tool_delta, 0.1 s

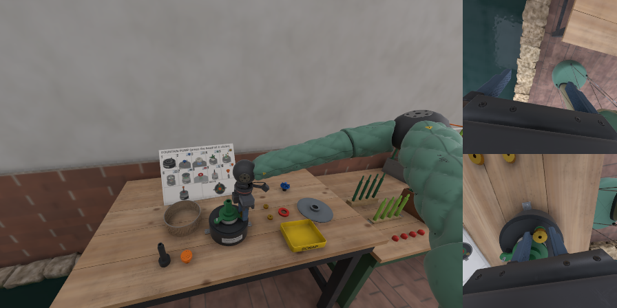R 51 527 506, 0 100 0, 28 0 -96, 36. L -632 298 106, 0 100 0, 98 0 21, 110. Base. Camera 641, 0 44 90, 100 0 0

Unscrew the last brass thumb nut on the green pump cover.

R500499499500500500464 L500500500500500500500 B500500500
